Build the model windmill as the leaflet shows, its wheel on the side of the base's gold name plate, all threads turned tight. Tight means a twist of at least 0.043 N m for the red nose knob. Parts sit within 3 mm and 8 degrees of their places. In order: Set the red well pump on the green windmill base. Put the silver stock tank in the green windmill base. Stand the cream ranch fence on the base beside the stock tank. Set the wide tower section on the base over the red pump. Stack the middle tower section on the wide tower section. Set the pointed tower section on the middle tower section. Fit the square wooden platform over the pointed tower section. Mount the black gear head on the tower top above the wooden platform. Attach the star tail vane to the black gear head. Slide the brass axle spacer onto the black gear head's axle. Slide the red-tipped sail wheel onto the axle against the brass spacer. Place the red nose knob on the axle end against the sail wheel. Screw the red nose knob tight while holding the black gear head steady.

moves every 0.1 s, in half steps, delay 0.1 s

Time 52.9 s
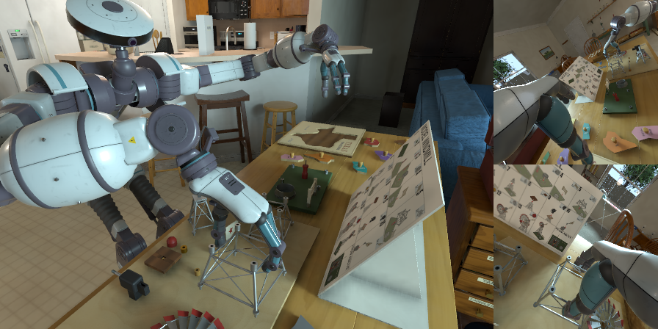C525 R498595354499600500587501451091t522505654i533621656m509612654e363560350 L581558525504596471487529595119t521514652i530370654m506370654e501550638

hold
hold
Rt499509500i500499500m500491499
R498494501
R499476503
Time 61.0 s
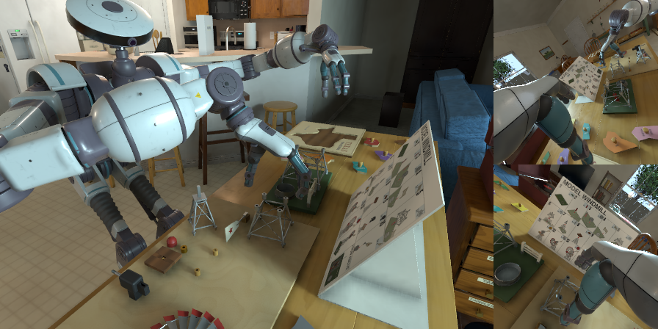C525 R516588399501600500593499463110t521493653i533624655m509624654e390554355 L581558525504596471487529595119t521514652i530370654m506370654e501550638

R498508496
hold
hold
R500514500t500502500i500499500m500498500
R500528500t500505500i500495500m500495500
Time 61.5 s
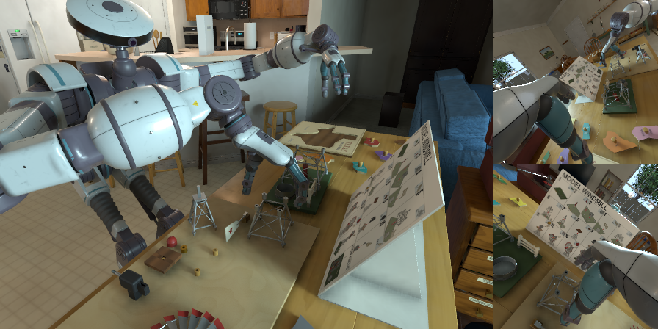C525 R515591397500600499593499463110t521493653i533624655m509624654e388556355 L581558525504596471487529595119t521514652i530370654m506370654e501550638

R500534500t500508500i500492500m500491500
R500532500t500510500i500490500m500489500
R500530500t500511500i500490500m500489500
R500524500t500509500i500490500m500495500
R500514500t500504500i500496500m500495500
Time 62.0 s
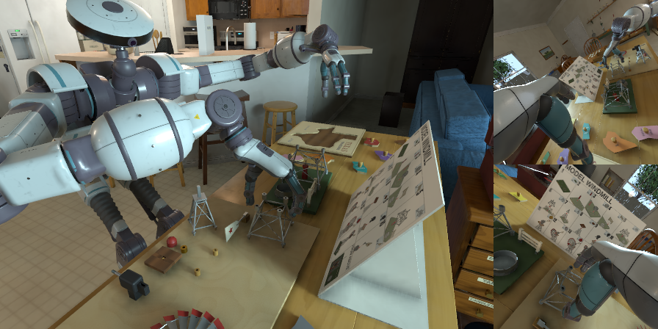C525 R515599397500600499593499463087t521504653i533612655m509611654e388560355 L581558525504596471487529595119t521514652i530370654m506370654e501550638

Rt500499500i500501500m500499500
Rt500502500i501500500m500497500
Rt500500499i500499500m500499500
Rt500500499i501500500
Rt500504500i500498500m500497500
Rt500503500i500498500
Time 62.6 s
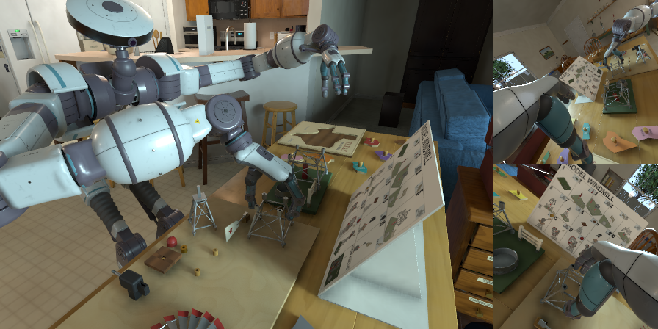C525 R515601397500600499593499463078t521508653i534608655m509607654e388561355 L581558525504596471487529595119t521514652i530370654m506370654e501550638

Rt500506501i500496500m500495500
Rt500505500i500496500m500495500
Rt500505500i500496500m500495500
Ri500495500m500495500
Rt500504500i500495500m500495500
